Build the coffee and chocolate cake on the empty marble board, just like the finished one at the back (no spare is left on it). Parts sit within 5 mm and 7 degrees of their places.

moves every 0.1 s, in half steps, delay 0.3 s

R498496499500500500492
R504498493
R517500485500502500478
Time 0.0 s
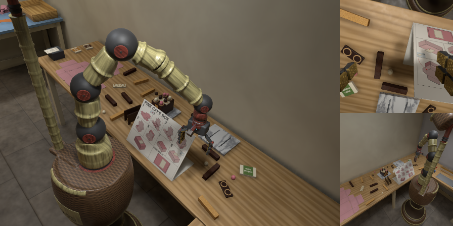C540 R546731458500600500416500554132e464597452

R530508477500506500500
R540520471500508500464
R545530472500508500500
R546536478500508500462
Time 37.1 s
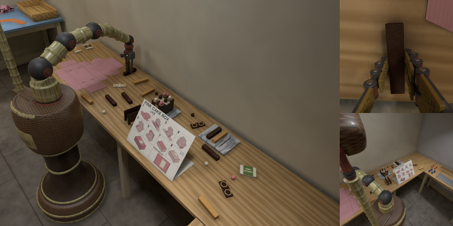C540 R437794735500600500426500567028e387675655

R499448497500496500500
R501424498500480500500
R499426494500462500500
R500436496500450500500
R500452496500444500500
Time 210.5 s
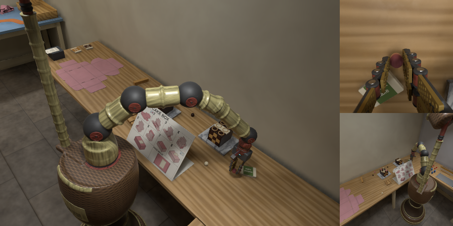C540 R613783471500600500433500574023e528652463

R490448602
R490448602
R491450603
R492454606
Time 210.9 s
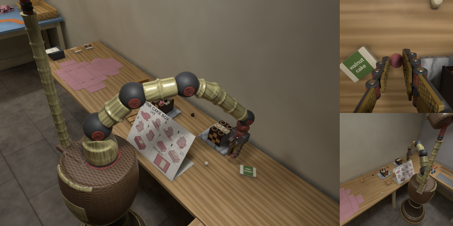C540 R612774491500600500433500574023e525647473

R492460609
R490470610
R490474610
R490478610
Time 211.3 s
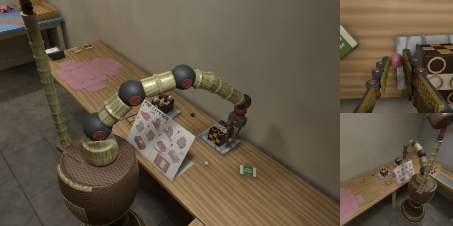C540 R611764513500600500433500574023e522645483

R491480611
R490486605
R492506580
R492524550
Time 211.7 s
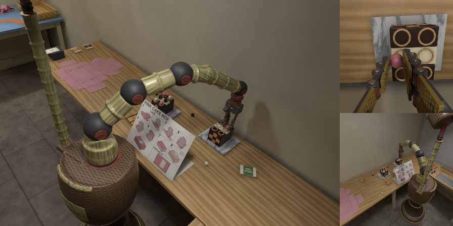C540 R610760532500600500433500574023e521649494

R495528518
R498512506501500498500
hold
hold
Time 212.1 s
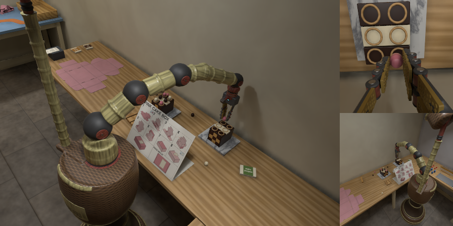C540 R608761552499600499433500574023e521657503

hold
hold
R497498498
R497504498
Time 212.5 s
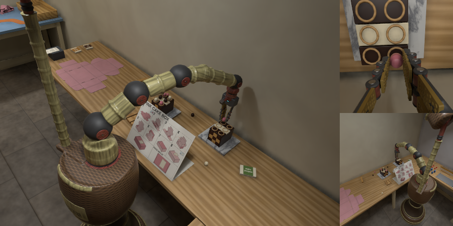C540 R609763553500600500433500574023e521658504

R497514498
R497518498
R497516498
R496508500500500500508
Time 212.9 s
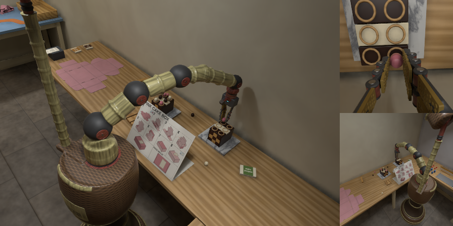C540 R609764553500600500432500574023e522659504

R494502498
hold
R497496498
hold
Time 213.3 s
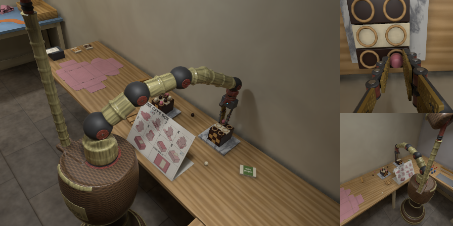C540 R609767553500600500433500574023e522661504

hold
hold
hold
hold
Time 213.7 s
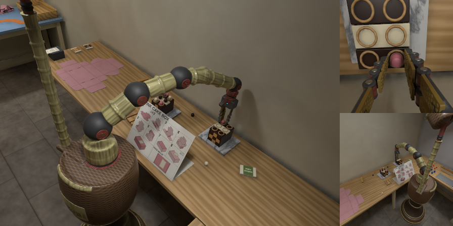C540 R609767553500600500433500574031e522661504

hold
hold
R496496500
R494496498
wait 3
R493472503
R486452508501500498503
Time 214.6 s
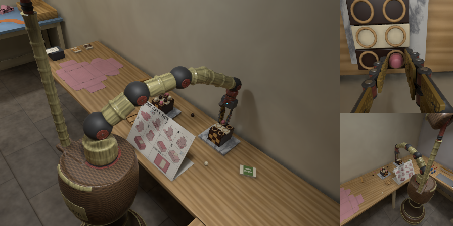C540 R608768553500600500433500574031e522661504

R464442527501500498503
R438456546500500500504
R422480564
R417504568
R419526565
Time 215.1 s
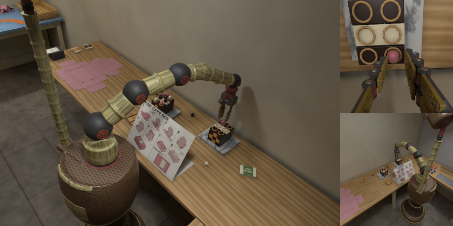C540 R606761555500600500433500574032e519655505

R421538561500500500504
R424542561
R422544559502500501503
R421544561
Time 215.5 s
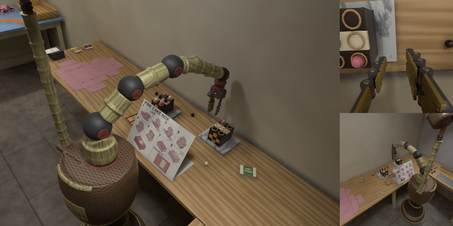C540 R592760567500600500433500574035e511650511

R423544562
R425544559
R432542551
R447532542501500498500
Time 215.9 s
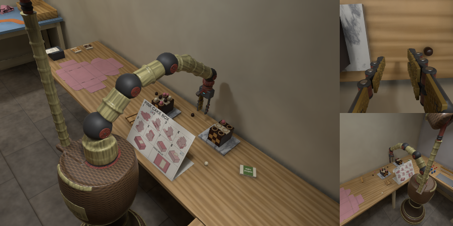C540 R575771581500600500433500574041e505651519

R463522529
R480512513
R492502502
hold
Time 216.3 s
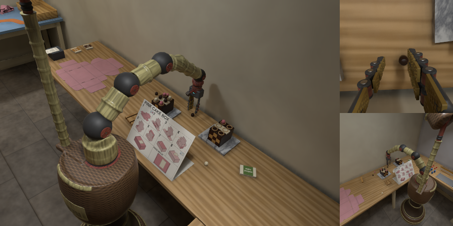C540 R562780592500600500433500574042e500655526

hold
hold
hold
hold
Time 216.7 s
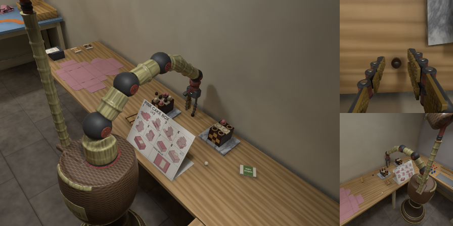C540 R559781594501600500433500574042e499656528

R502496497
hold
hold
hold
R511512509
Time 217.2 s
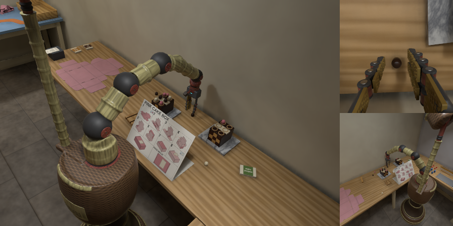C540 R560781594500600500433500574042e499656527

R522528521
R525548523
R522554521
R511550509
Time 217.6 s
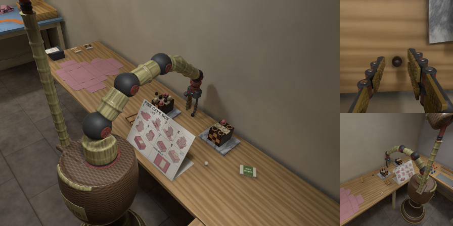C540 R561783595500600500433500574042e499658528

R503534502
R499514497
hold
hold
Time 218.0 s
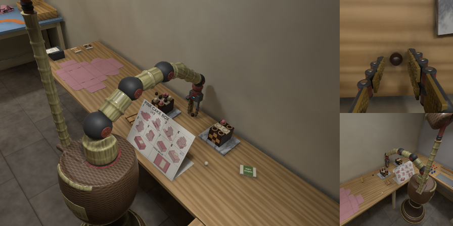C540 R565794599500600500433500574042e503671531

R497496498500500500480
hold
R498496499
hold
hold
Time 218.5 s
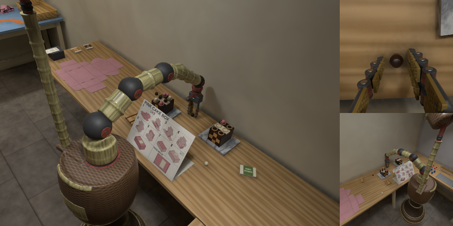C540 R565795599500600500433500574042e503672532

hold
hold
hold
hold
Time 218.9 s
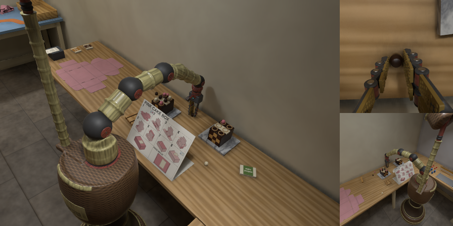C540 R565795599500600500433500574025e503672532

R497496498500500500497
hold
hold
R499496497
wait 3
R499472497
R503446492
R517420473
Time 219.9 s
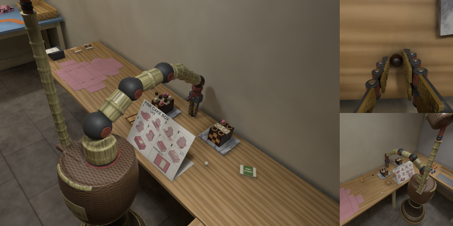C540 R565795599500600500433500574023e503672532

R530418448
R545426429
R551438419
R555446414
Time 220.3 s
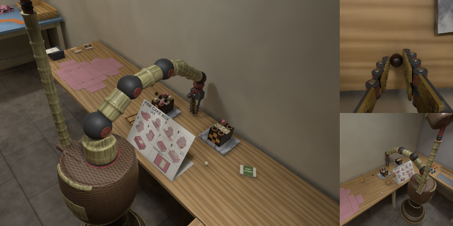C540 R566787597500600500433500574023e503666530

R556444415
R555444414
R555444414
R555446414
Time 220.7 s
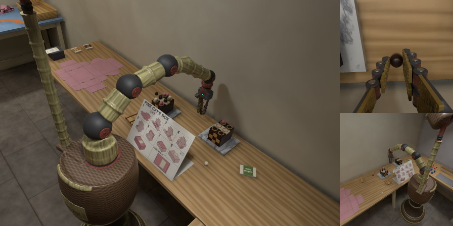C540 R578773580500600500433500574023e506655520

R555448414
R554458411
R555472414
R542500434
